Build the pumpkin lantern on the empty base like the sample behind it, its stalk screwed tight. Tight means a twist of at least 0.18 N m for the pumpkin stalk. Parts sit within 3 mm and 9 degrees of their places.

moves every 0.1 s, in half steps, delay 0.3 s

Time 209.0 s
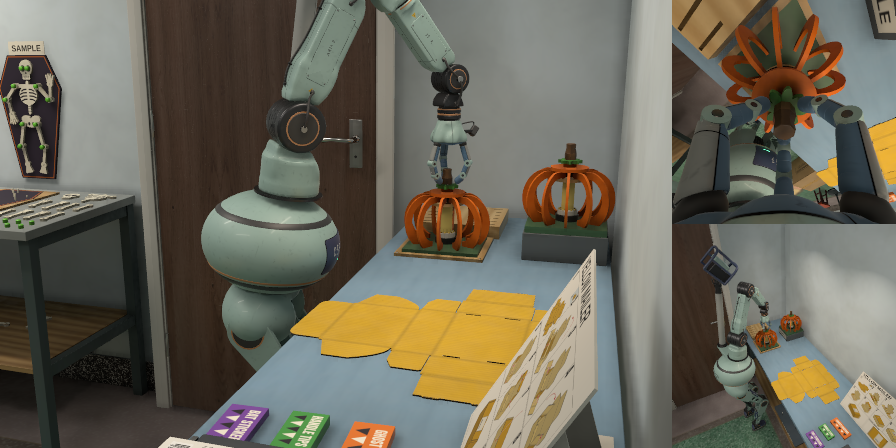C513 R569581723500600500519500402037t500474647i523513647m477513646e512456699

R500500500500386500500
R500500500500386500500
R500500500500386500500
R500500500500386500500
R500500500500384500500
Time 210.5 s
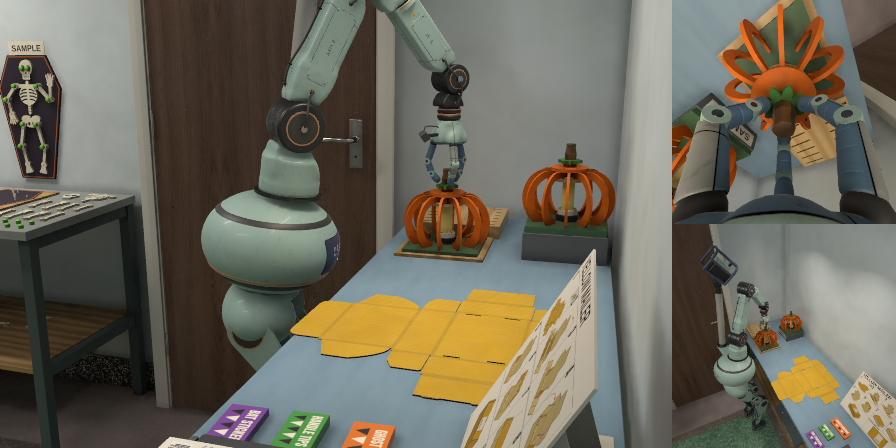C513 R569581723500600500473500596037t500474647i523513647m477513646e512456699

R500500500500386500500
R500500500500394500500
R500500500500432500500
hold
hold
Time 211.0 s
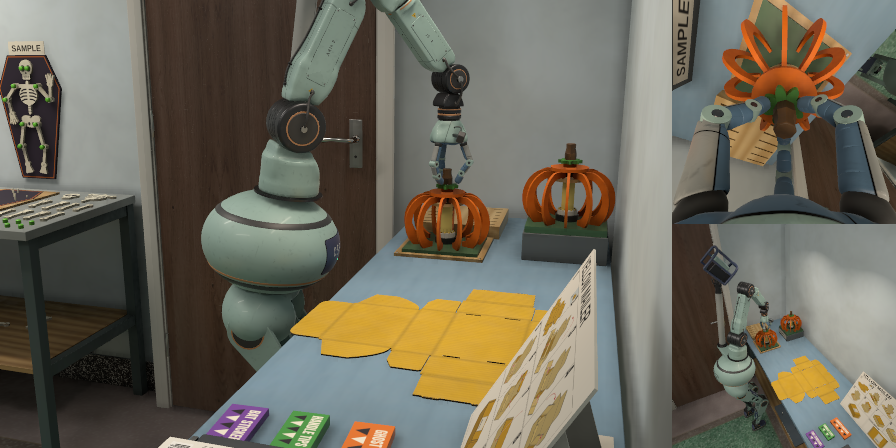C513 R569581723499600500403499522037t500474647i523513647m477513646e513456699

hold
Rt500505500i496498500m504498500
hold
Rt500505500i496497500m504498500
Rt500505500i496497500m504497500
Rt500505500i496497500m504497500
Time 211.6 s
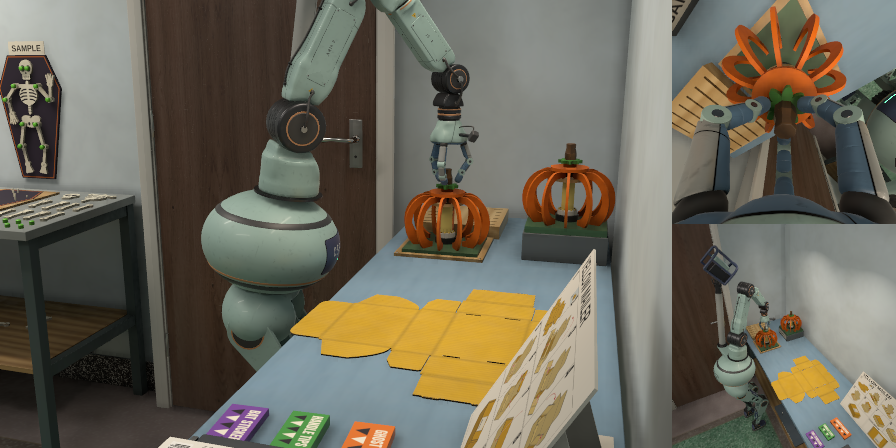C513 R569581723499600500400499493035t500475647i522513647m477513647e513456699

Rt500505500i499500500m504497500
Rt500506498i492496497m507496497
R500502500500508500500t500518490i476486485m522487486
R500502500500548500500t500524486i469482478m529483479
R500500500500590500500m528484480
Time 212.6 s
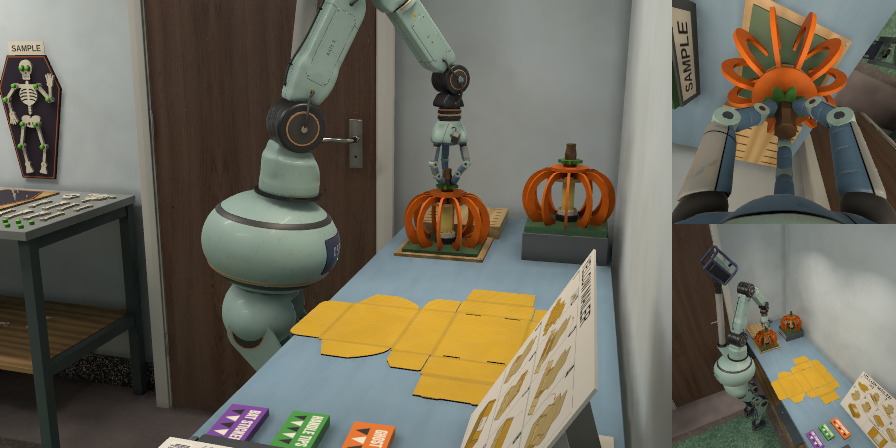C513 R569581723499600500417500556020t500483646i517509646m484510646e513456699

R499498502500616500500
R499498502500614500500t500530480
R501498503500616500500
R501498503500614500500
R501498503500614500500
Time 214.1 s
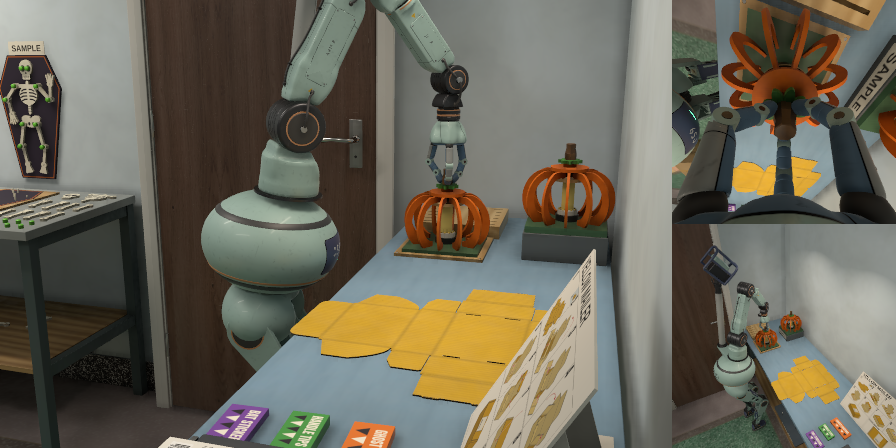C513 R568581723500600500578500438020t500483646i516509646m484509646e513456699

R502498501500616500500
R501498498500614500500
R501498498500614500500
R500498500500606500500
R500498500500568500500
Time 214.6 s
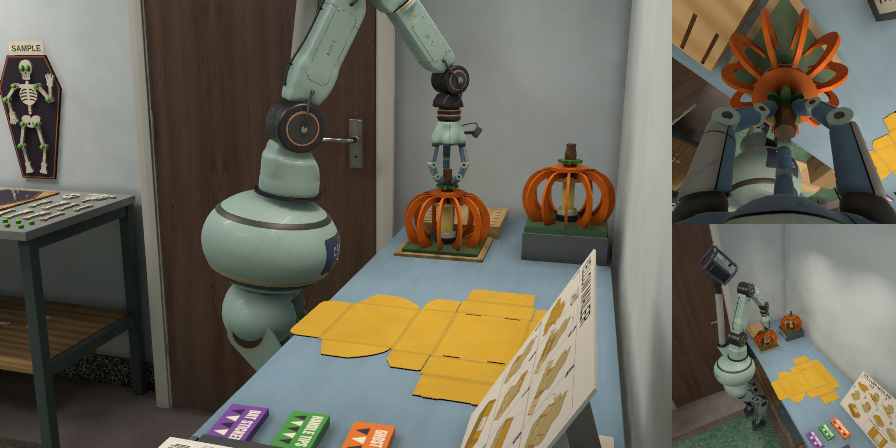C513 R569581723499600500482500402020t500483646i516509646m484509646e513456699

hold
Rt500528482i465480471m533480472
Rt500523487i470483479m528483480
Rt500522488i471484481m526484482
hold
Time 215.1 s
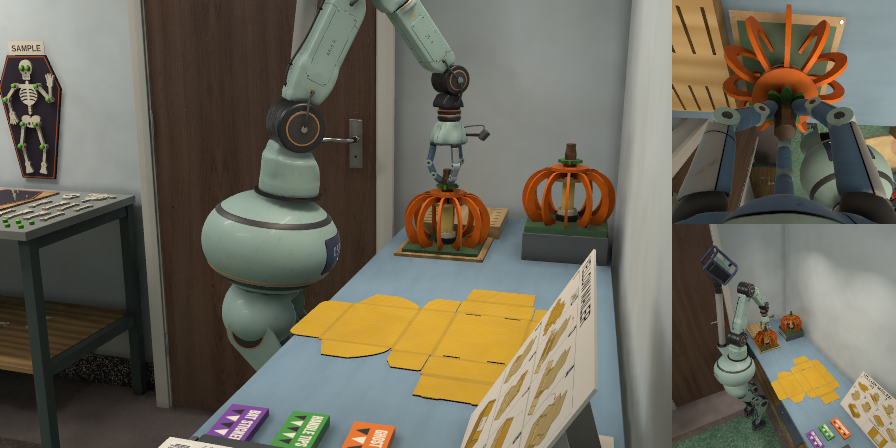C513 R569581723500600500429500430020t500483646i517509646m484509646e513456699

Ri471484480m527484481
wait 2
R498498499500502500500t500512495i484491492m514491492
Rt500501500i499500500m501500500
R500498500t500498500i502501500m498501500
R500498500t500496500i503502500m497502500
Rt500494499i505503499m495503499
R500500500500492500500t500494500i504503500m495503500
R500500500500454500500
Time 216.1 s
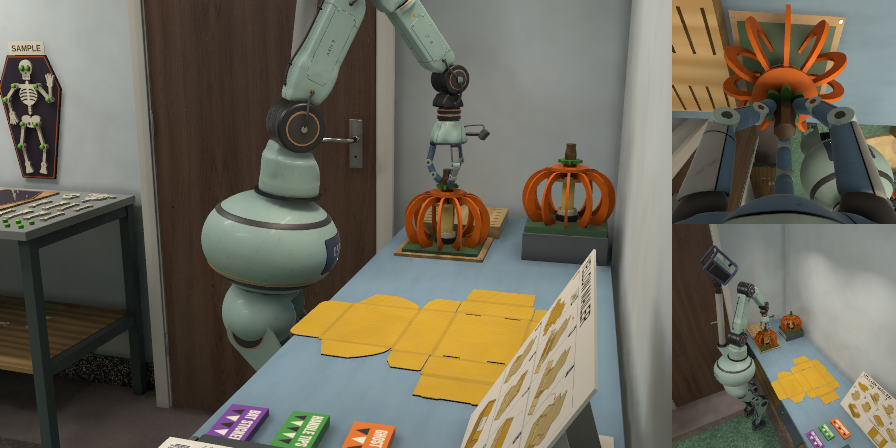C513 R569581723500600500428500430024t500481647i519510647m483510647e513456699

R500500500500412500500
R500500500500392500500
R500500500500388500500
R500500500500388500500
R500500500500390500500
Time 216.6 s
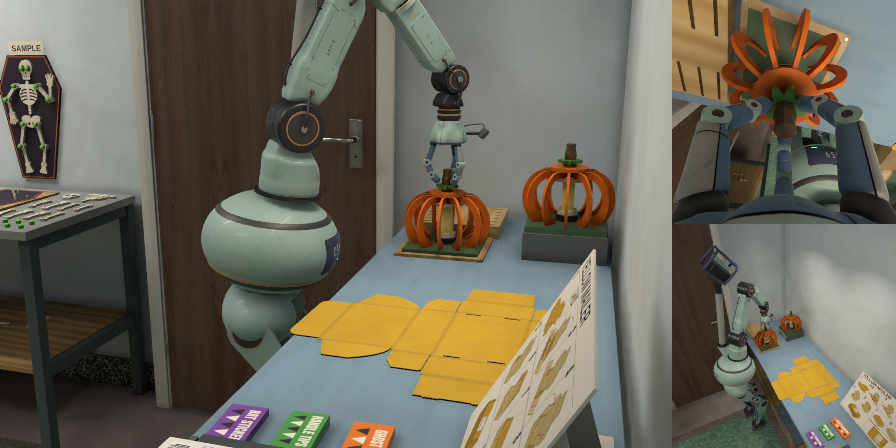C513 R569581723500600500455500411037t500474647i523513647m477513646e513456699

R500500500500388500500
R500500500500388500500
R500500500500388500500
R500500500500390500500
R500500500500388500500
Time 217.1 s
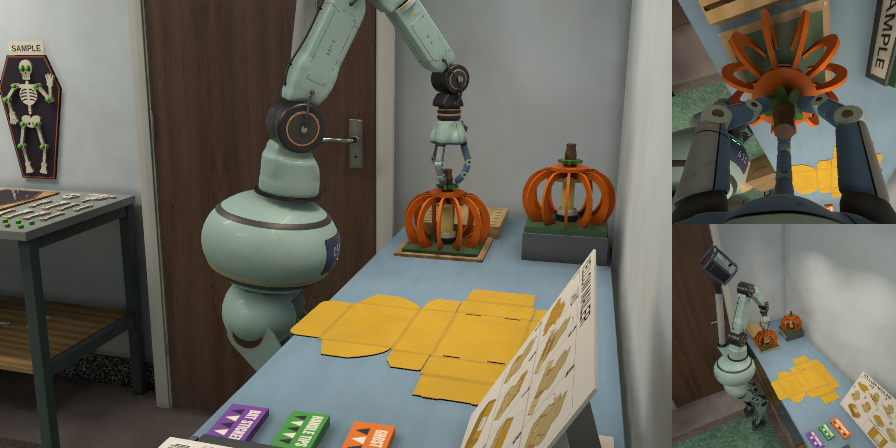C513 R569581723500600500555500416037t500474647i523513647m477513646e513456699

R500500500500388500500
R500500500500388500500
R500500500500390500500
R500500500500388500500
R500500500500388500500
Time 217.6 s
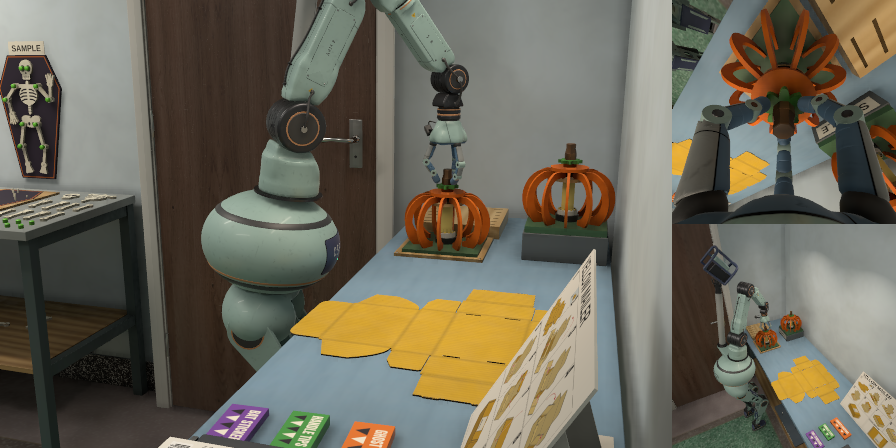C513 R569581723500600500600500506037t500474647i523513647m477513646e512456699

R500500500500388500500
R500500500500390500500
R500500500500390500500
R500500500500388500500
R500500500500388500500
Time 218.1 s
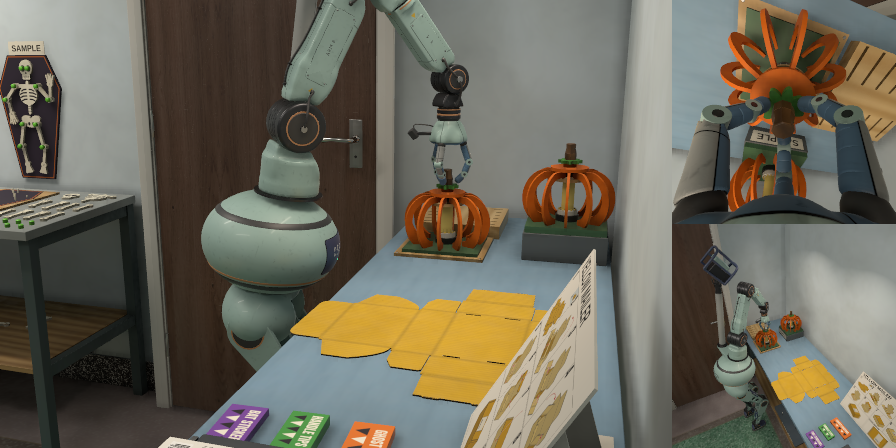C513 R569581723500600500545500589037t500474647i523513647m477513646e512456699

R500500500500388500500
R500500500498388499500
R500500500498396499500
R500500500500436500500
R500500500500478500500
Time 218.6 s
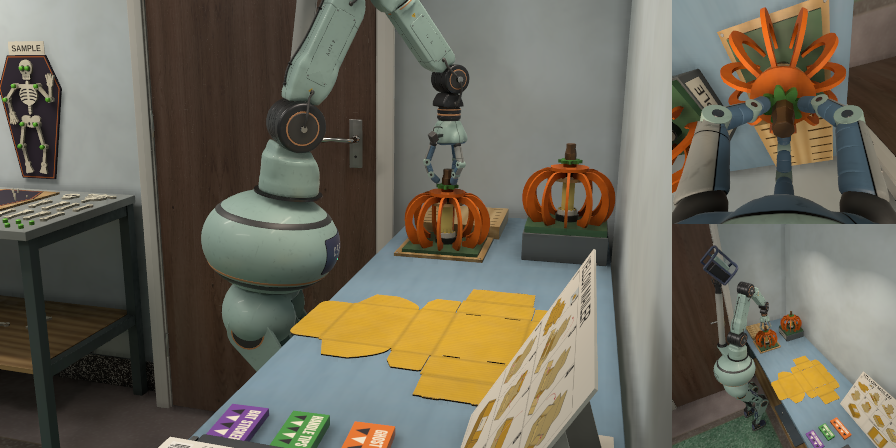C513 R569581723499600500445499584037t500474647i523513647m477513646e513456699

R500500500500496500500
hold
hold
hold
hold
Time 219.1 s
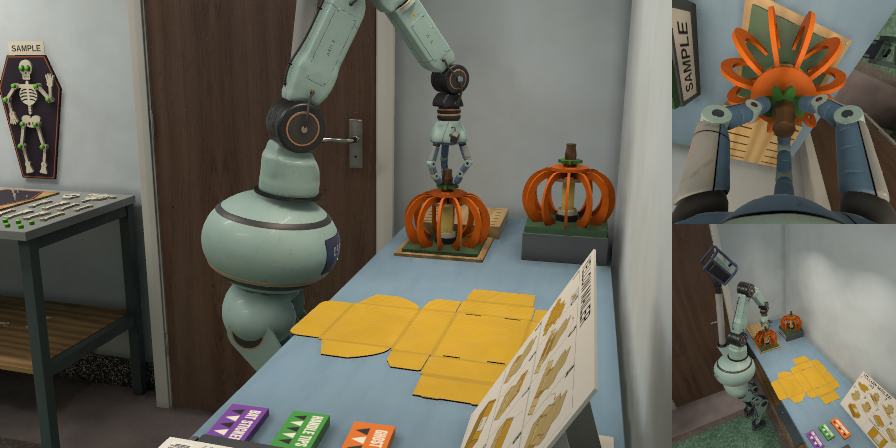C513 R569581723500600500412500547037t500474647i523513647m477513646e512456699

hold
R501502498
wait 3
Rt500505500i496497500m503498500
hold
Rt500505500i495497500m504498500
Rt500505500i495498500m504498500
Rt500505500i495498500m504498500
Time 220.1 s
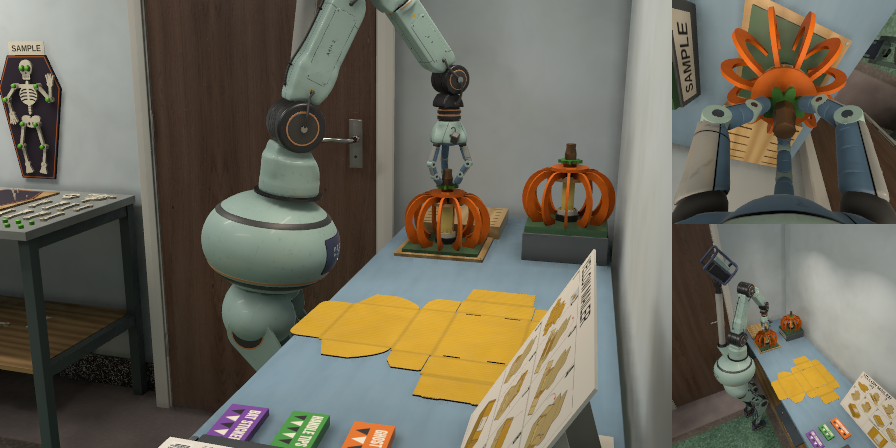C513 R569581723500600500412500547036t500475647i523513647m477513646e513456699

Rt500500499i499500500
Rt500502499i497498499m501499500
R499500502500508500500t500514493i482489490m516491491
R499500502500544500500t500527486i468482477m529483479
R500500500500584500500t500534479i461478466m536479469
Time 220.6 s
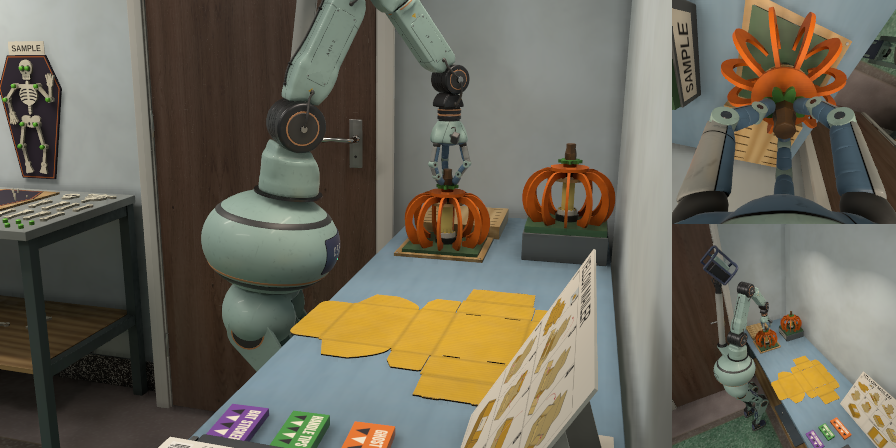C513 R569581723500600500412500547026t500479647i518511648m482511647e513456699

R500500500500602500500
R499498502500604500500t500531479i461480467m533478471
R499498502500606500500
R499498502500608500500
R499498502500606500500
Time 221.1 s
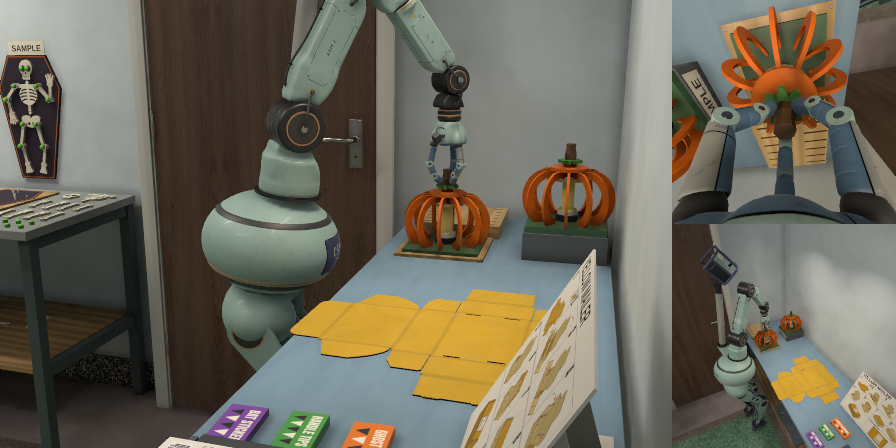C513 R569581723500600500455500589020t500482646i518508646m486511645e513456699

R499498502501606498500
R499498502501608498500
R499498502500606500500t500531480i460481467m532476471
R501500503500606500500
R501498503500606500500
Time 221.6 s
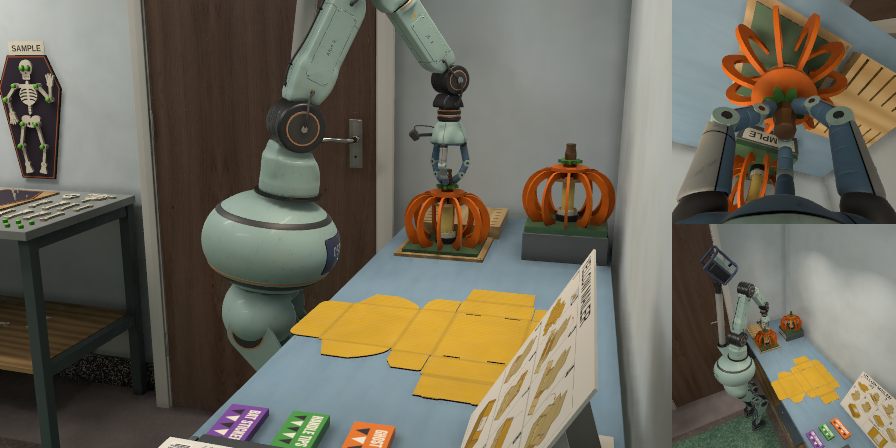C513 R569581723500600500551500586020t500483646i517508646m486511645e513456699

R501498503501606498500
R501500503501608498500
R502498501500606500500
R502498501500602500500
R502498501500578500500
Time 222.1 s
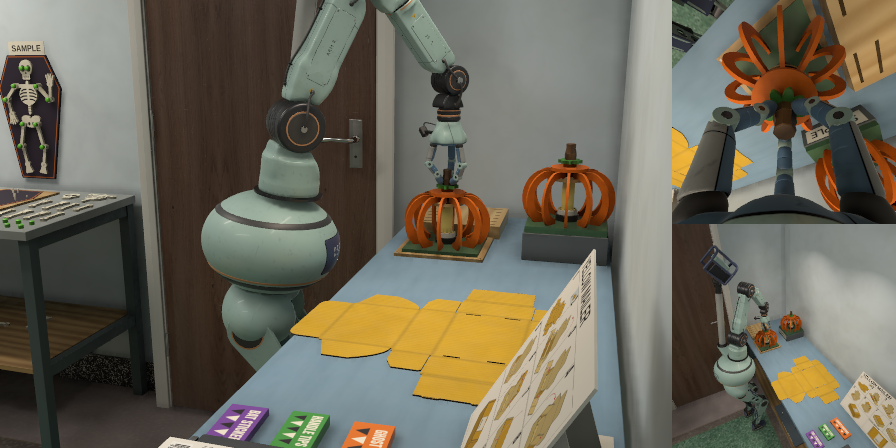C513 R569581723500600500600500504020t500483646i517508646m485510645e513456699

R502498501500550500500
R502498501500536500500
R502498501500534500500i460482467m532475471
R502498501500536500500
R502498501500536500500
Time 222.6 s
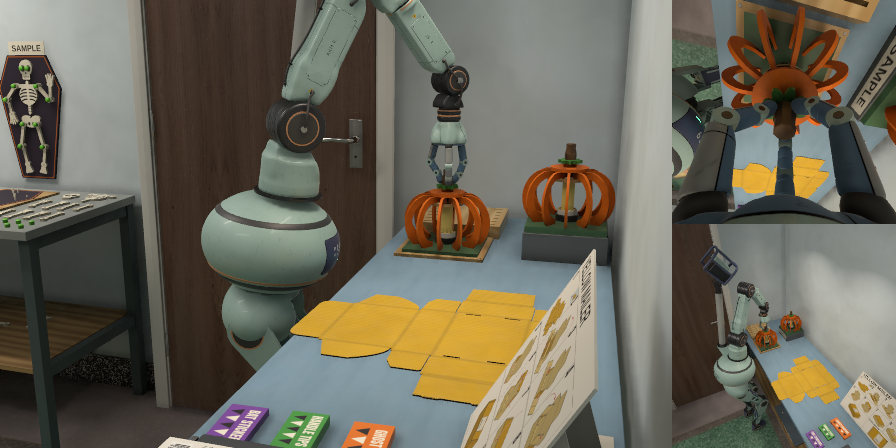C513 R569581723499600500578501438020t500483646i517508646m485511645e513457699

R502498501500534500500
R502498501500534500500
R502498501498536499500
R502498501498534499500i459484467m530473471
R502498501501524498500
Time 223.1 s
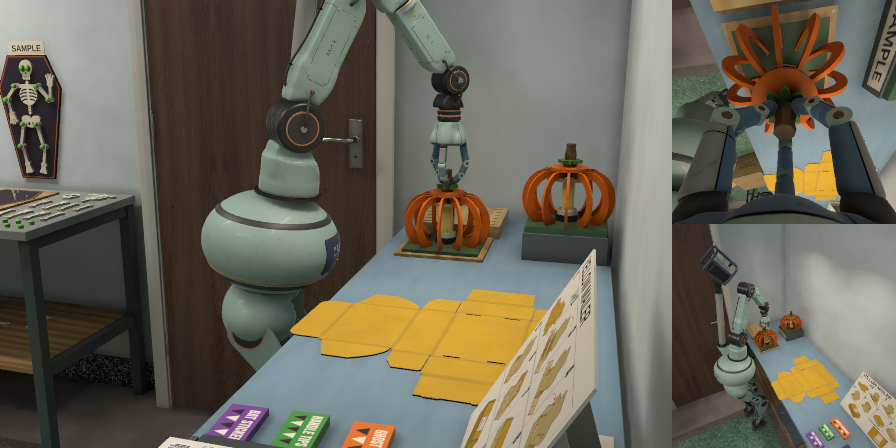C513 R569581723499600500554501416020t500483646i517508646m486511645e513457699

R502498501501516498500t501530480i458485466m530471470
R500500500500500500500
hold
Rt501530480i458486466m529470470
hold
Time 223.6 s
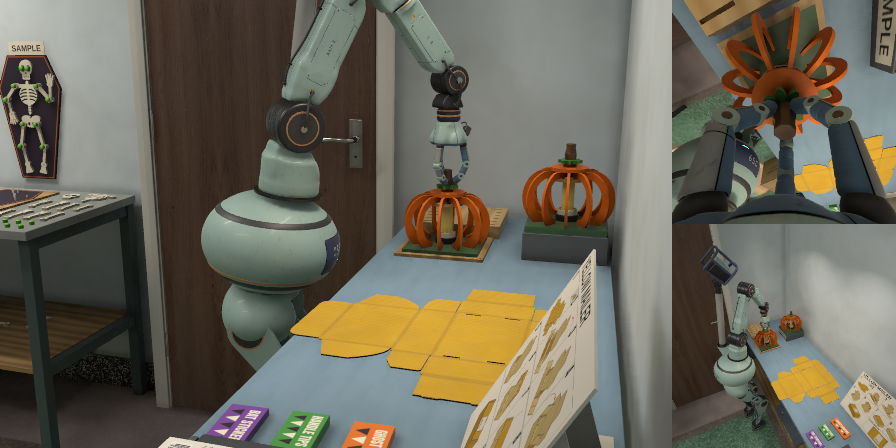C513 R569581723500600500534500406020t500483646i517507646m486512645e513456699

hold
R500500500500502500500
R500500500500508500500
R500500500500514500500t501530481i458487467m529470470
R500500500500512500500
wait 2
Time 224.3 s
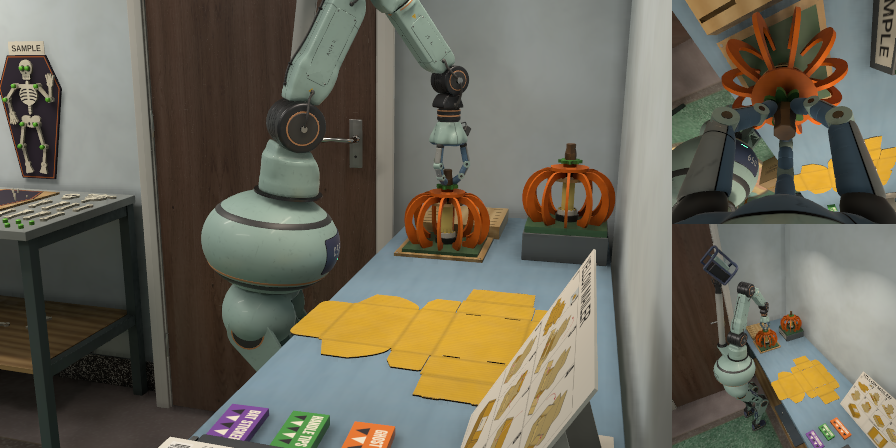C513 R569581723500600500534500406020t500483646i517507646m486512645e513456699

Rt501523487i469485478m528481479
Rt500508496i487496494m510491495
Rt500499500i501500500m499500500
Rt500497500i502502500m497501500
Rt500496500i503503500m496502500
R500498500t500482500i514510500m485508500
R500482500t500477500i521513499m481511500
R498462499i516509500m485509501
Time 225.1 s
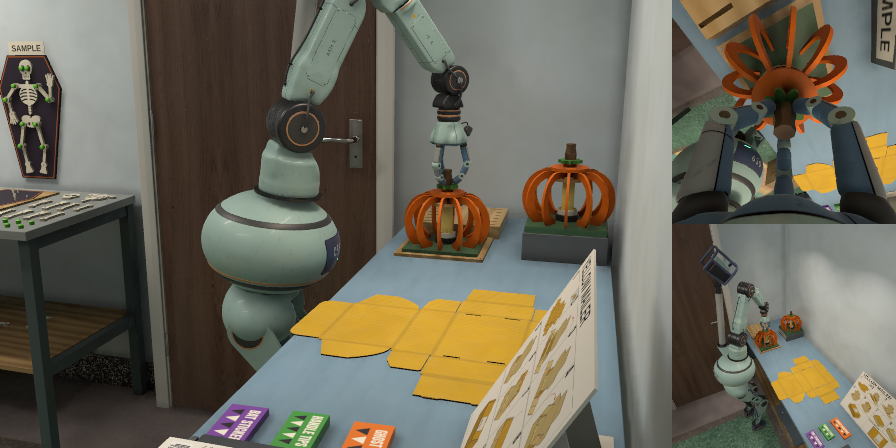C513 R569581723500600500531500405026t500480646i519510647m481511646e513456699

R494442499t500492500
R488426498
R472424493
R457430487
R444436484
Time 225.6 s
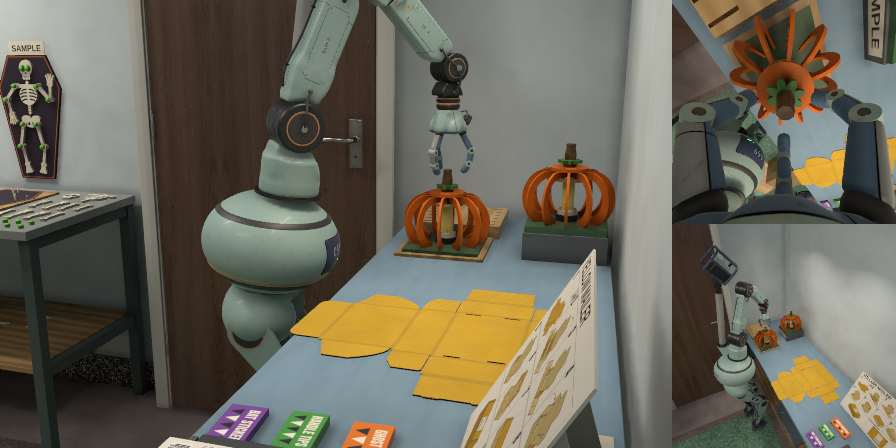C513 R568572723500600500531500405069t500457646i537522646m463521647e508454697

R443444483
R451458486
R467470490
R484484496
hold
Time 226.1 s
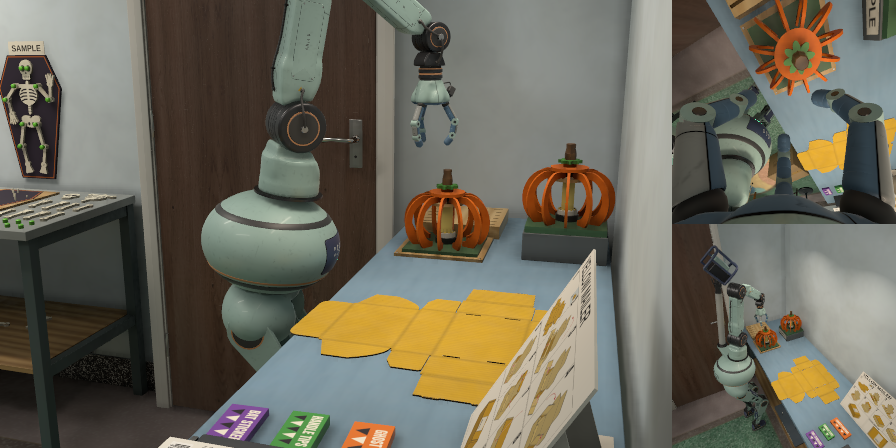C513 R555554719501600500531500405070t500457646i537522647m463521647e488449689

hold
R500500500
hold
hold
hold
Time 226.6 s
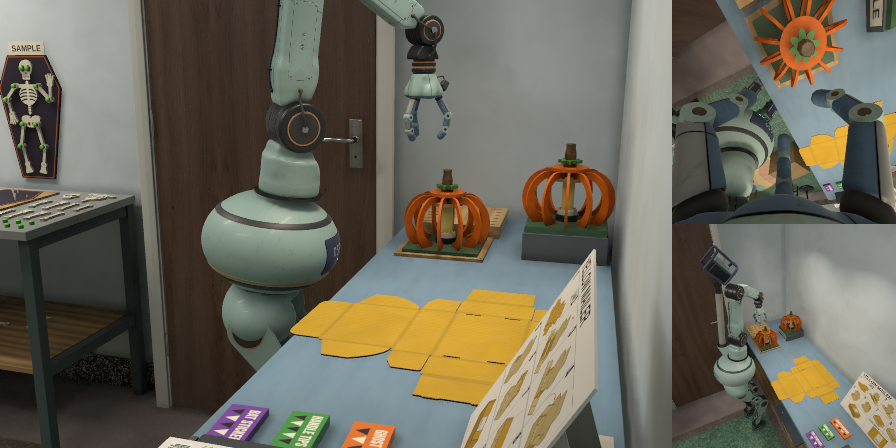C513 R552551718500600500531500405070t500457646i537522647m463521647e482448687

hold
hold
hold
hold
hold
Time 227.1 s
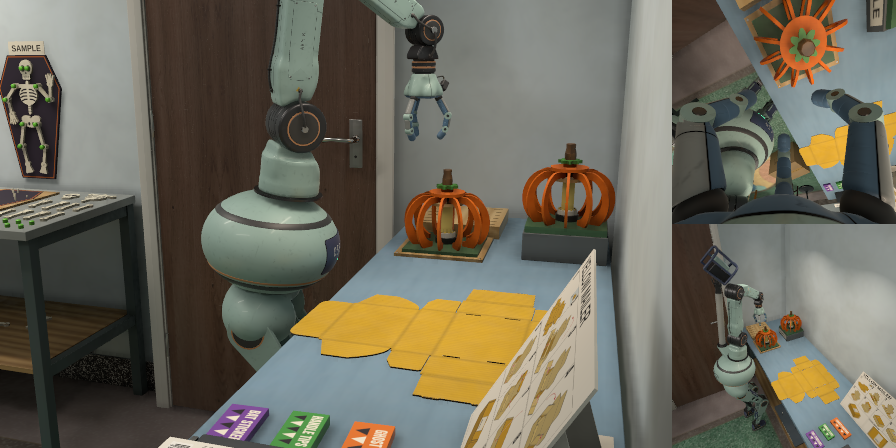C513 R552551718500600500531500405070t500457646i537522647m463521647e482448687

hold
hold
hold
hold
hold
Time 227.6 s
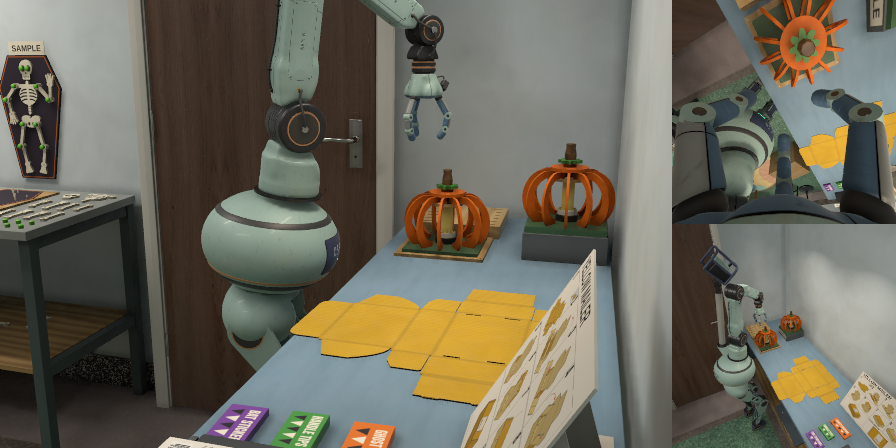C513 R552551718500600500531500405070t500457646i537522647m463521647e482448687

done
